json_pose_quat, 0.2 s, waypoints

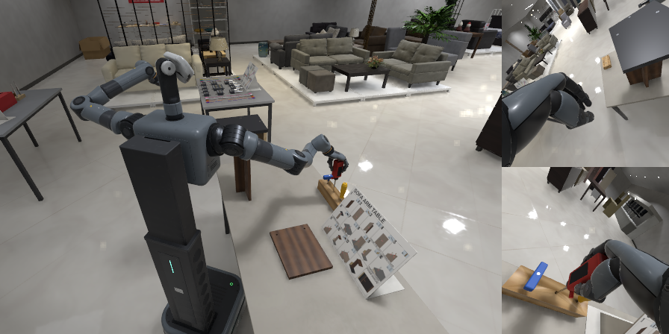R 610 -626 960, 0 -10 -99, 41 -91 9, 38, tips 18 21 123, 26 73 125, 6 78 125, -14 68 121. L 492 337 1302, -1 -1 -100, -82 57 0, 11, tips 17 -33 124, 25 -60 125, 6 -60 125, -14 -60 121. Base. Camera -708 -572 1799, 78 28 -56, 33 -94 -1
{"right": {"position": [0.610, -0.626, 0.960], "rotation": [0.050, 0.977, 0.207, -0.012], "gripper": 0.038, "thumb": [0.018, 0.021, 0.123], "index": [0.026, 0.073, 0.125], "middle": [0.006, 0.078, 0.125], "ring": [-0.014, 0.068, 0.121]}, "left": {"position": [0.492, 0.337, 1.302], "rotation": [0.004, 0.462, -0.887, 0.001], "gripper": 0.011, "thumb": [0.017, -0.033, 0.124], "index": [0.025, -0.060, 0.125], "middle": [0.006, -0.060, 0.125], "ring": [-0.014, -0.060, 0.121]}, "base": [0.000, 0.000, 0.000]}

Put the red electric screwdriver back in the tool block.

{"right": {"position": [0.610, -0.626, 0.956], "gripper": 0.023, "thumb": [0.023, 0.068, 0.101], "index": [0.025, 0.049, 0.117], "middle": [0.005, 0.053, 0.116], "ring": [-0.015, 0.068, 0.121]}, "left": {"index": [0.024, -0.060, 0.125], "ring": [-0.014, -0.061, 0.121]}}
